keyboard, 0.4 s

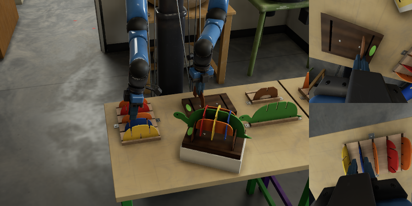R -113 916 1104, -18 98 -3, -19 0 98, 22. L 180 909 1252, -1 100 5, -95 1 -32, 3. Base. Camera 1017, -1 61 79, 100 2 0

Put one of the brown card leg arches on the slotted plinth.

L> a24 f2 s9 e6 x3
